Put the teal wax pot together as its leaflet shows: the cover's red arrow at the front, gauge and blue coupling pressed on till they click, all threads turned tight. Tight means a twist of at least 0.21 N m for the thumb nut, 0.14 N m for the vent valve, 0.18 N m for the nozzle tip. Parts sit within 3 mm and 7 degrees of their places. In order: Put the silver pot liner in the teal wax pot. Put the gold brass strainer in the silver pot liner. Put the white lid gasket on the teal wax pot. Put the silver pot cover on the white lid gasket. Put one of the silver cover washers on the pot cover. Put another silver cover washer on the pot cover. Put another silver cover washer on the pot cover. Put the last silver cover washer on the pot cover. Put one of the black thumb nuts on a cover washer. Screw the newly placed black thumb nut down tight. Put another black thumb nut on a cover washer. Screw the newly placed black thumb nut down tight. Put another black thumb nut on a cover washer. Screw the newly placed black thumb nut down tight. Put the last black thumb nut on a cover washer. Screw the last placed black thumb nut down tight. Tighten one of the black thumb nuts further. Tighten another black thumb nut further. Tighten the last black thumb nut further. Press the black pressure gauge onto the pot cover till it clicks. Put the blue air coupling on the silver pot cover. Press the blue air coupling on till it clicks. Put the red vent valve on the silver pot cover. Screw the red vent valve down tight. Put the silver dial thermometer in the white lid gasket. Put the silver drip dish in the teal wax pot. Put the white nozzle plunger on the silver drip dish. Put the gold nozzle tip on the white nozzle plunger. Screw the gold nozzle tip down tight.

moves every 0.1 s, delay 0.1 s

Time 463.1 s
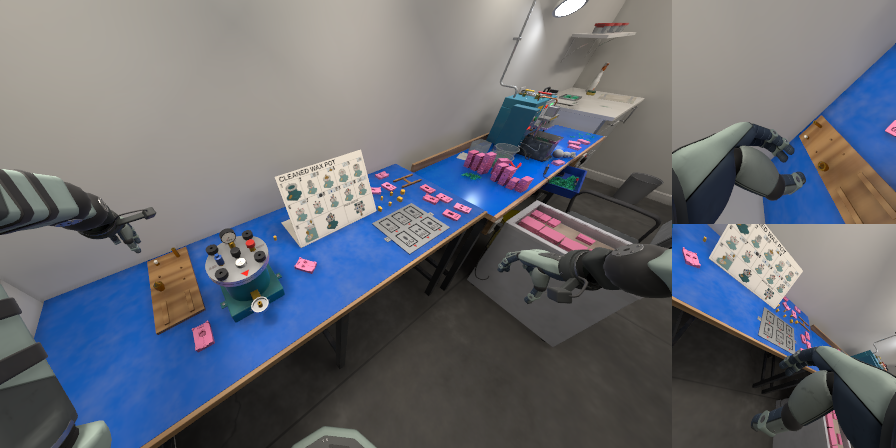C542 R598606316501600500491501600064t513501605i520578606m506578606r492534556e625559230 L369607343500600499572500430024t513479604i520442605m505442605r491466556e419521274

hold
L500499499
hold
B501501500
B506505500
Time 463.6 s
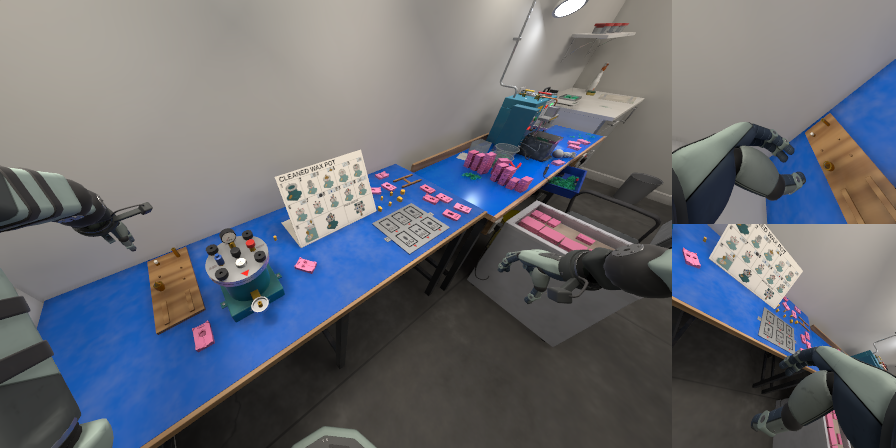C542 R598606316501600500491500600064t513501605i520578606m506578606r492534556e625559230 L366606344500600500576500435024t513479604i520442605m505442605r491466556e418522275

B517514500
B529524500
B537531500
B541535501
B542536501
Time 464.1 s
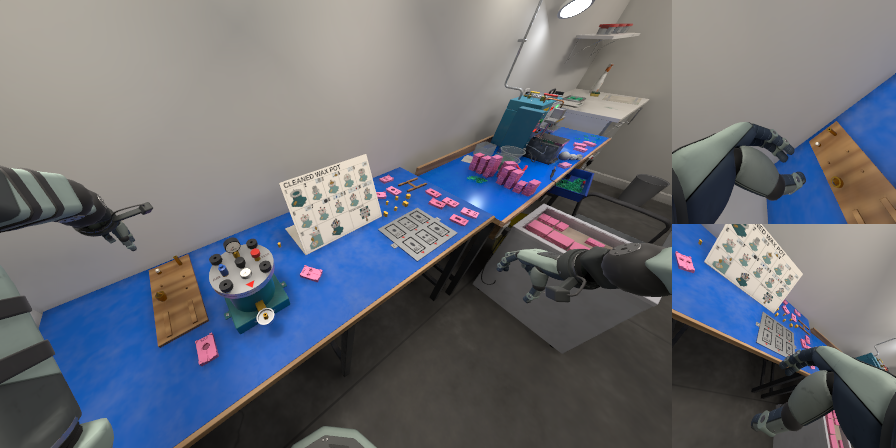C542 R598606317501600500491500600064t513501605i520578606m506578606r492534556e624558232 L366606345500600500576500435024t513479604i520442605m505442605r491466556e417523277

B539532501
B531526500
B521517500
B509507500
hold
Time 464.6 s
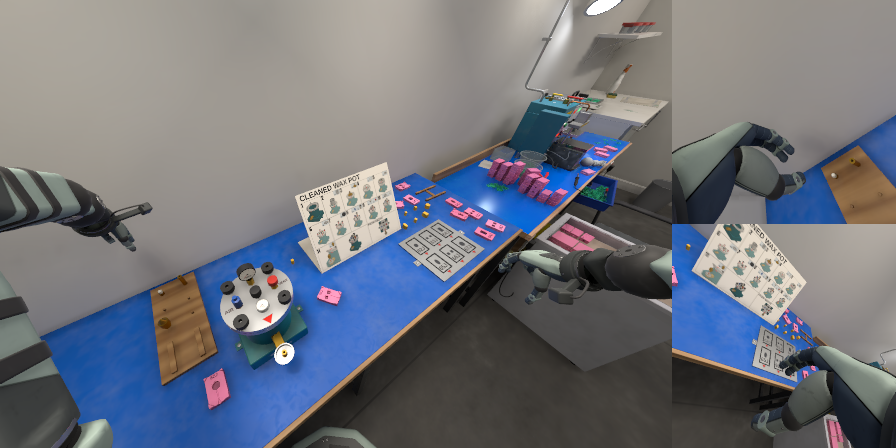C543 R599606315502600499491501600064t513501605i520578606m506578606r492534556e627559228 L367607343500600500576500435024t513479604i520442605m505442605r491466556e420522273

hold
hold
hold
hold
hold
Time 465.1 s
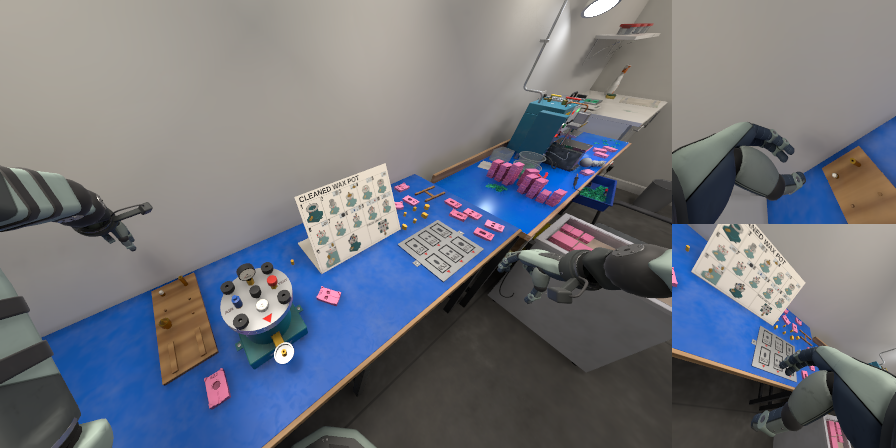C542 R598606316501600500491500600064t513501605i520578606m506578606r492534556e625559231 L366606344500600500576500435024t513479604i520442605m505442605r491466556e418522276

hold
hold
hold
L498506499500499500500
L496516501500498500500
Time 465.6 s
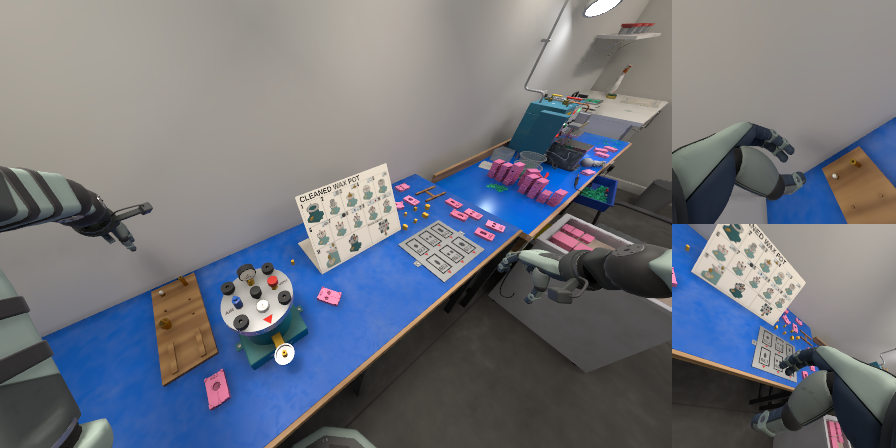C542 R598606316501600500491500600064t513501605i520578606m506578606r492534556e625559230 L366606344500600500576500435024t513479604i520442605m505442605r491466556e418522275

L493528501500496500500
L490536500500494500500
L489541500500493500500
L489543501500493500500
L489544501501493500500
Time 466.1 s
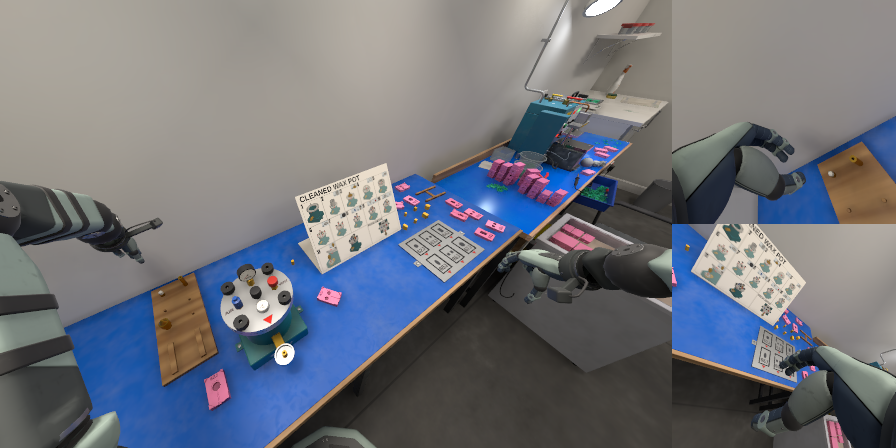C542 R598606316501600500491501600064t513501605i520578606m506578606r492534556e625559230 L363622345500600499581500442024t513479604i520442605m505442605r491466556e415531283

L489545500501493500500
L488544500500493501500
L488543500500493501500
L490542500501494500500
L492538500501495500500
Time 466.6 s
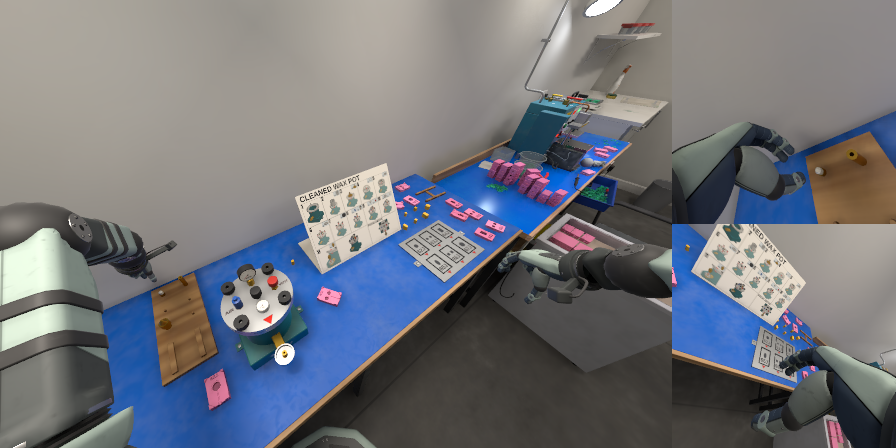C542 R598606316501600500491501600064t513501605i520578606m506578606r492534556e625559230 L356647346499600499588500453024t513479604i520442605m505442605r491466556e410551293

L494528499500496500500
L497517499
L499507499501499500500
hold
hold
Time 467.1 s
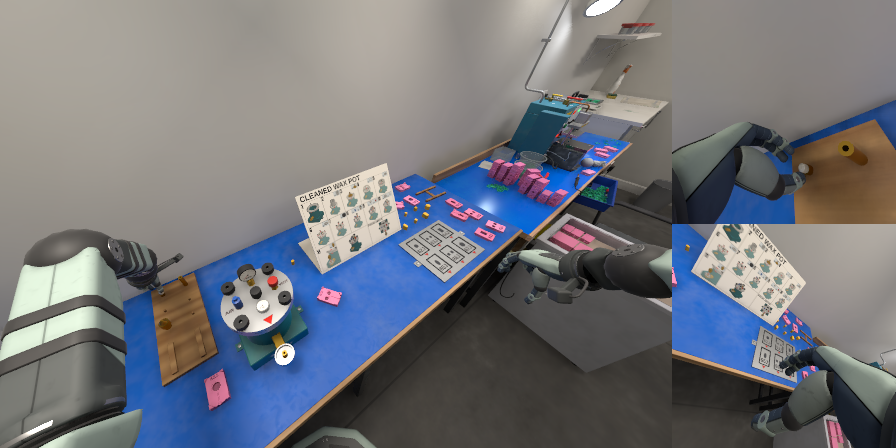C542 R598606316502600500491501600064t513501605i520578606m506578606r492534556e625559230 L354661346500600500591500458024t513479604i520442605m505442605r491466556e409563296

hold
L500502499
L500506499
L500510499
L500512499
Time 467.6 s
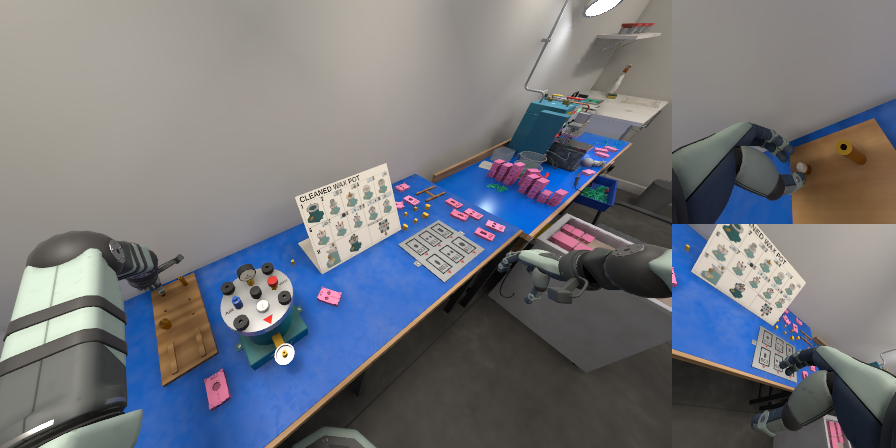C542 R598606316501600500491501600064t513501605i520578606m506578606r492534556e625559230 L354662346500600500591500458024t513479604i520442605m505442605r491466556e408565296

L500510499
L500506500
L500502499
hold
hold
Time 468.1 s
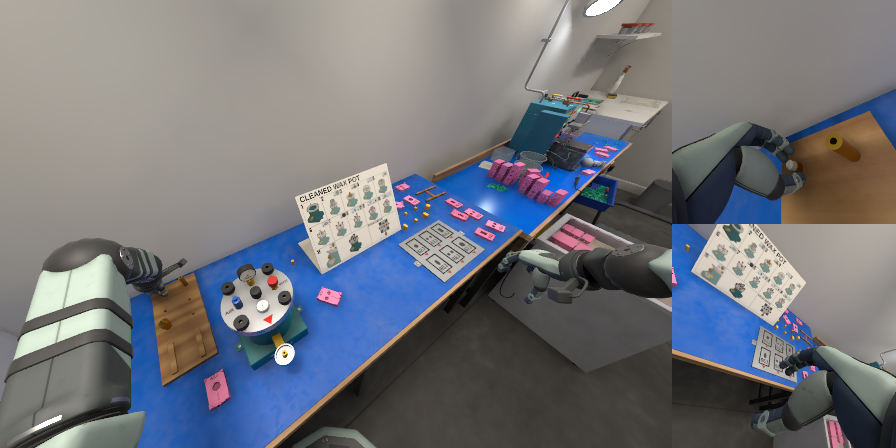C542 R598606316502600500491501600064t513501605i520578606m506578606r492534556e625559230 L354667346500600500591500458024t513479604i520442605m505442605r491466556e408569297

hold
Lt500498500i500503500m500503500
Lt500496500i500505500m500505500
hold
Lt500497500i500505500m500505500
Lt500497500i500505500m500505500
Li500505500m500505500
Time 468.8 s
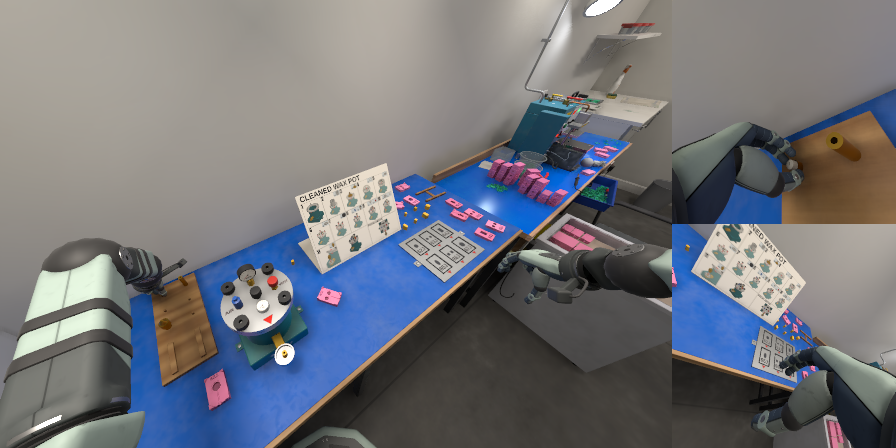C542 R598606316501600500491501600064t513501605i520578606m506578606r492534556e625559230 L354667346500600500591500458015t513475604i520447605m505447605r491466556e408569297

Lt499497500i500505500m500505500
Lt499497500i500505500m500505500
Lt500496500i500505500m500501500
Lt500498500i500506499
Lt501497499i499502499m500503498r500500499
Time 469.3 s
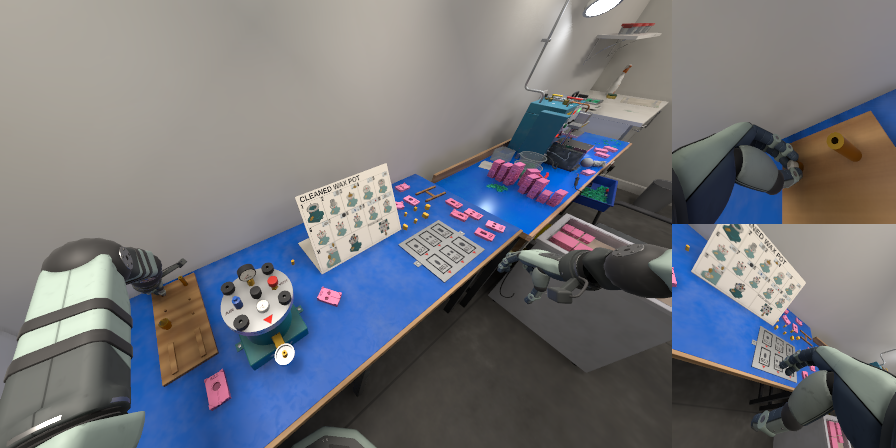C542 R598606316502600500491501600064t513501605i520578606m506578606r492534556e625559230 L354667346500600500591500458007t512472604i521454606m505452606r491466556e408569297

Lt501494498i498502499m500505498r500500497
hold
Lt501493498i499503499m499506498
Lr500500498
Lr500500498
